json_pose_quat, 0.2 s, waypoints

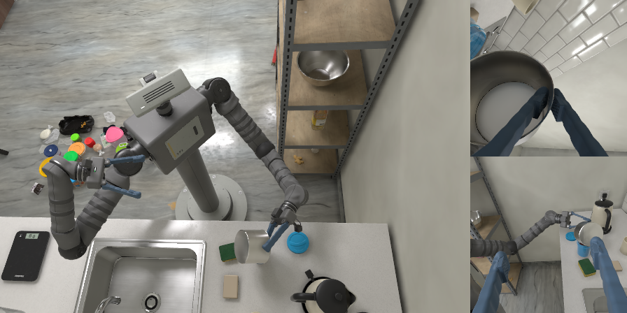R 217 -248 1369, 63 69 -35, 75 -66 5, 124. L 649 -89 1132, 22 -97 12, 54 22 81, 2. Camera 832 -267 2364, -38 26 -89, 70 71 -9
{"right": {"position": [0.217, -0.248, 1.369], "rotation": [0.216, -0.744, -0.349, -0.528], "gripper": 0.124}, "left": {"position": [0.649, -0.089, 1.132], "rotation": [0.734, 0.607, 0.270, -0.145], "gripper": 0.002}}

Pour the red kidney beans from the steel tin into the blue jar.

{"left": {"rotation": [0.734, 0.606, 0.270, -0.146], "gripper": 0.001}}
